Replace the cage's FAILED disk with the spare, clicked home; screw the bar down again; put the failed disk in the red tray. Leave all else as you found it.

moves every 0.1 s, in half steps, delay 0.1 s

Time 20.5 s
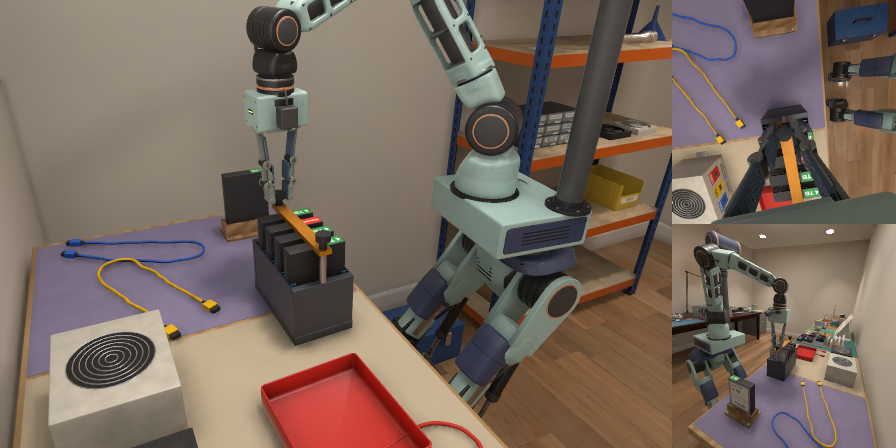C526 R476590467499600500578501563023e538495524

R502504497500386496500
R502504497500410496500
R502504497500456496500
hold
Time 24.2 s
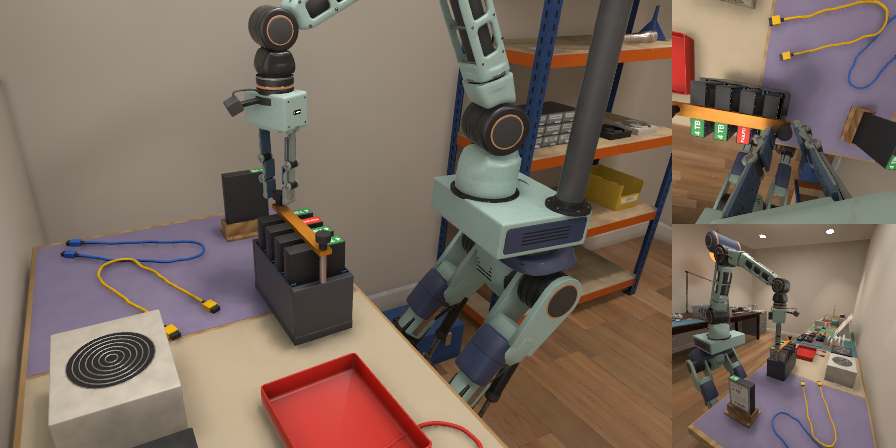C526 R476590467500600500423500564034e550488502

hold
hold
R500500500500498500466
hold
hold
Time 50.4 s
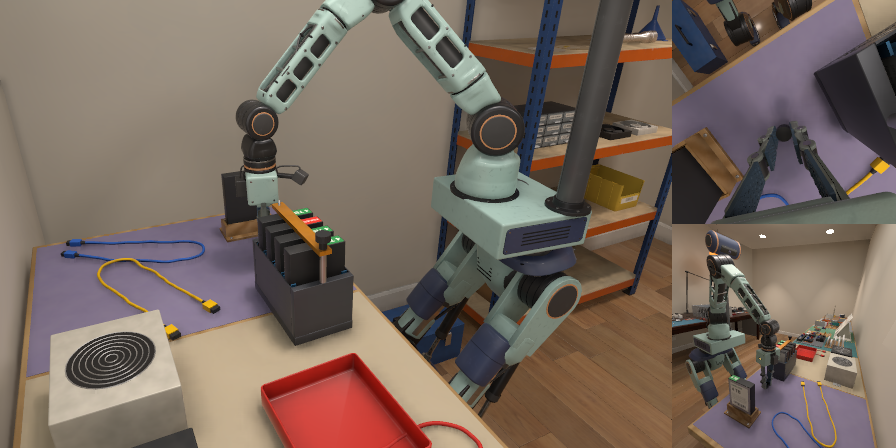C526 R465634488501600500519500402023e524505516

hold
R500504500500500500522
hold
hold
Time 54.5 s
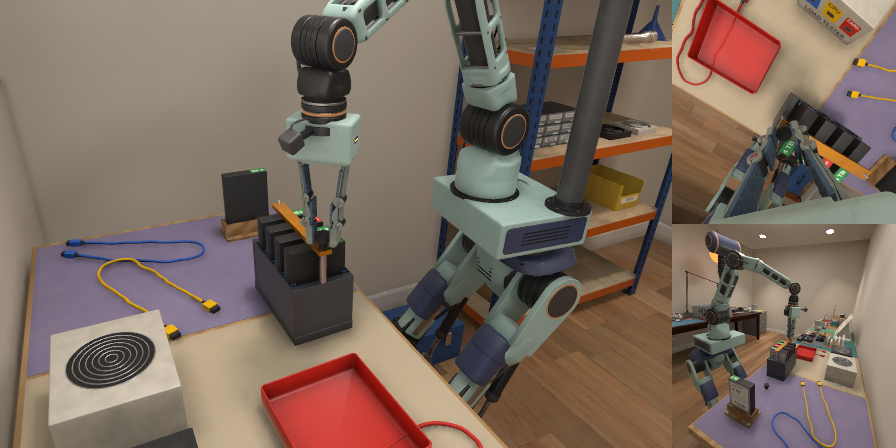C526 R498591426500600500404500527024e552490489

hold
R500500500500492500500
R500500500500452500500e489500510
R500500500500408500500
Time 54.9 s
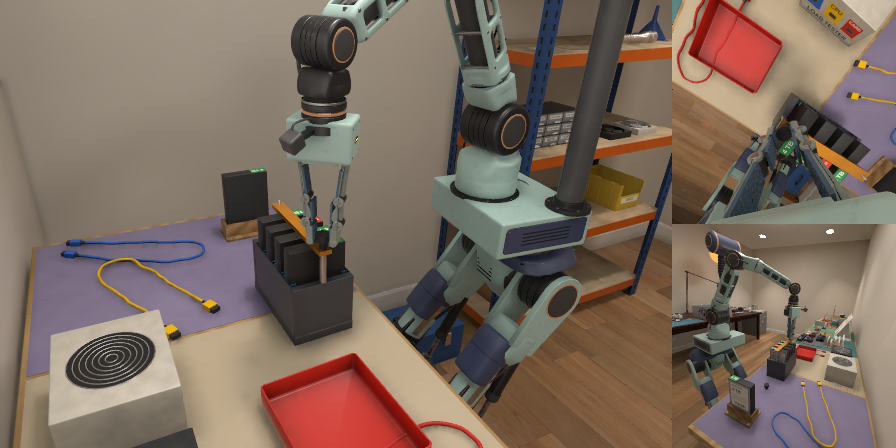C526 R498591426500600500402500520023e552490489

R500500500501388498500
R500500500501386498500
R500500500501386498500
R500500500501384498500
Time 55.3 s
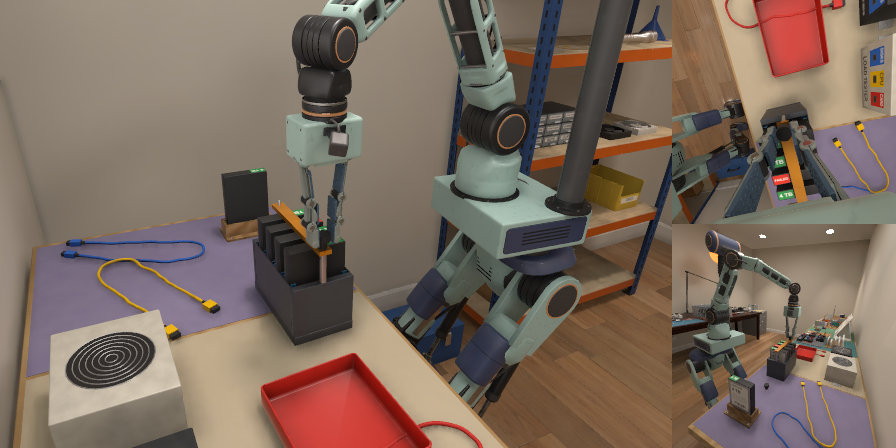C526 R498590426500600499419499442023e549491491

R500500500501384498500e478508517
R500500500504384498500
R500500500504386498500
R500500500504384498500
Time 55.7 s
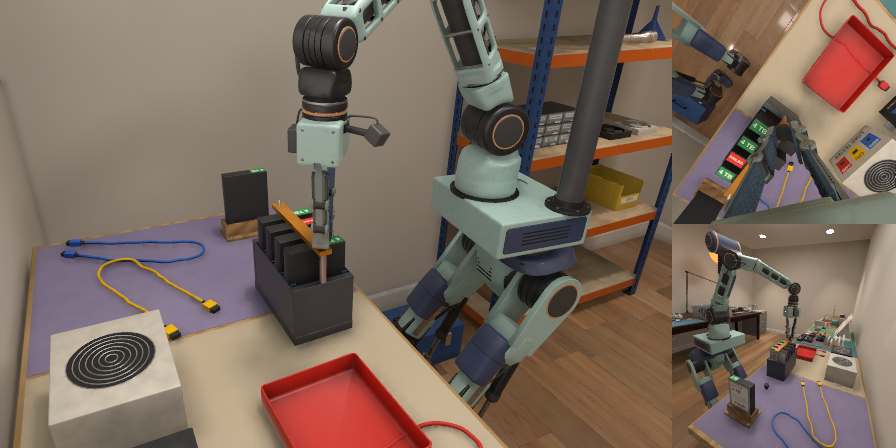C526 R498590426499600499493499400023e545492495

R500500500502384497500e473512516
R500500500504384498500
R500500500503384499500
R501500498501386498500e472514518
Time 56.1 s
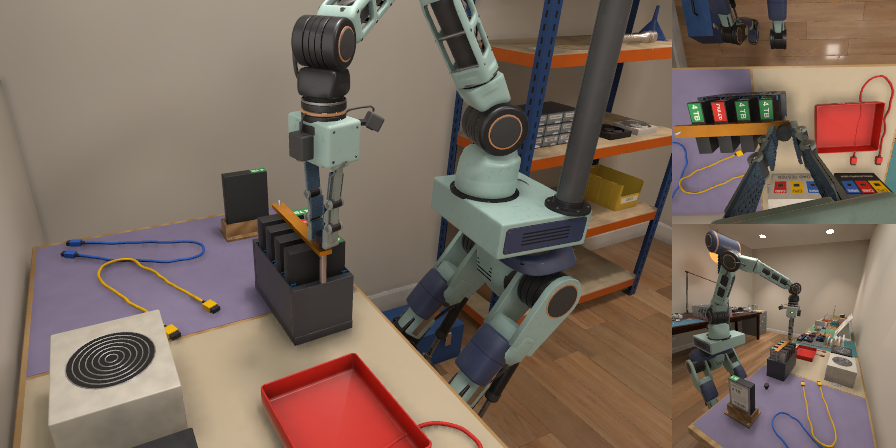C526 R498590426500600499572500431023e541494498

R501500498501386498500
R501500498501384498500
R501500498501386498500e467522519
R501500498501384498500
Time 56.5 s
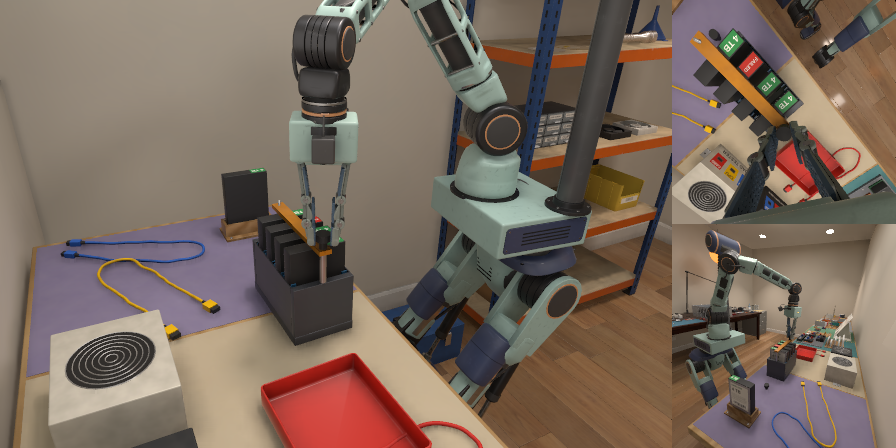C526 R498590426500600500599500510023e535496502

R501500498502384497500
R501502498502386497500e459530519
R501502498502388497500
R501502498500386496500
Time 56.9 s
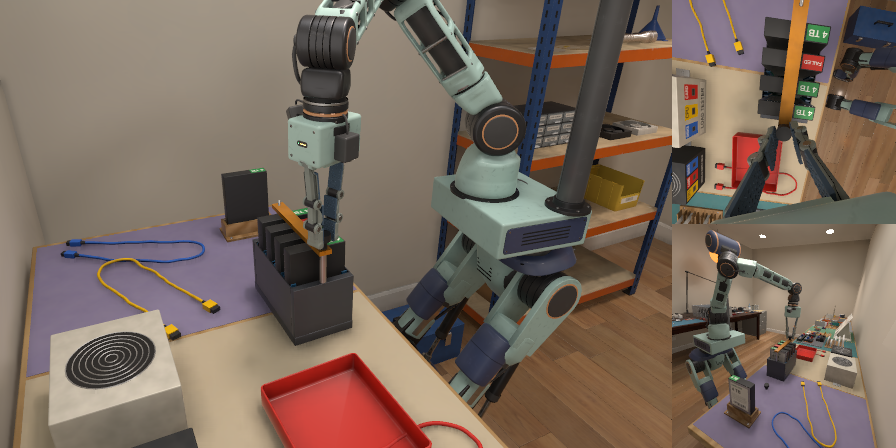C526 R498590426499600500556501583023e528502507

R502502497502384497500e459540516
R502502497502392497500
R502502497502432497500
hold
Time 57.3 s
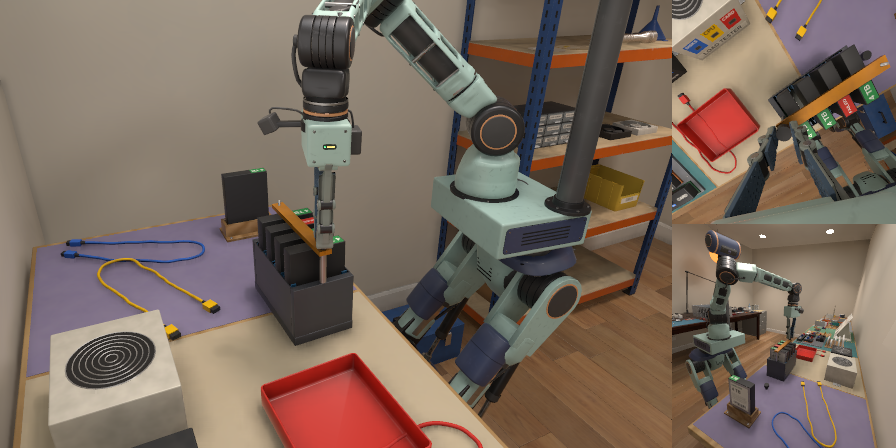C526 R498589426499600499477500597023e519510511

hold
R502502497501500498500
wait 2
R502502497501502498511
hold
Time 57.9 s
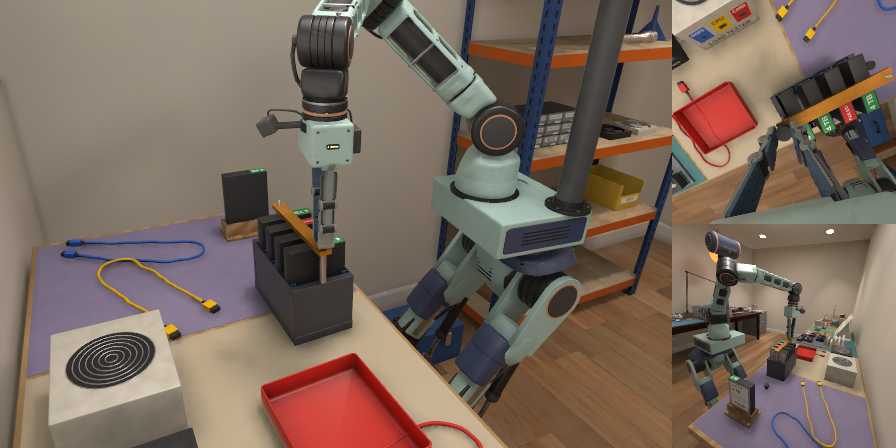C526 R498589426499600499475500597023e519510511

hold
hold
R500500500500508500500
R500500500500548500500
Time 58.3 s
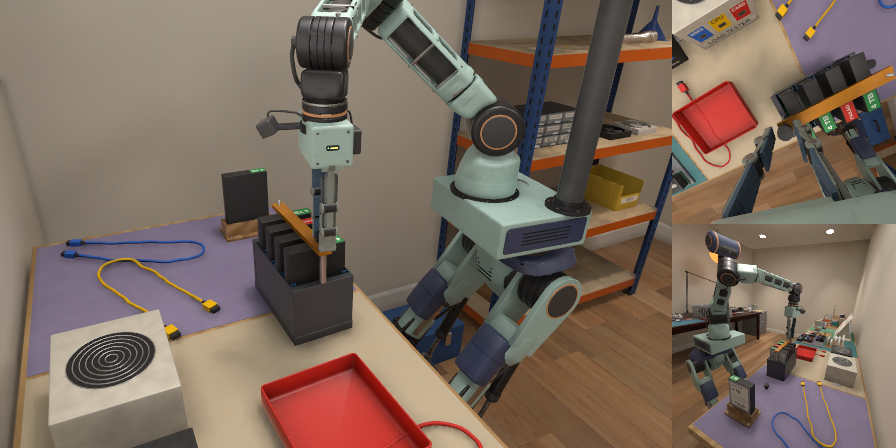C526 R498590426500600500476500597034e518510511

R502500501502592501500
R499498502501612503500
R499498502499616502500e533468485
R499500502499614502500
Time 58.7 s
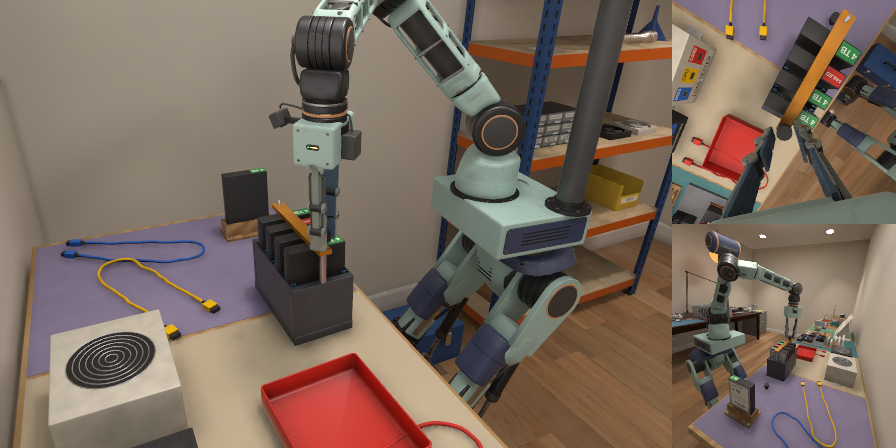C526 R498590426500600500542500591034e524505508

R499500502499614502500
R500498500501614503500
R500498500501616503500e529482481
R500500500499616502500
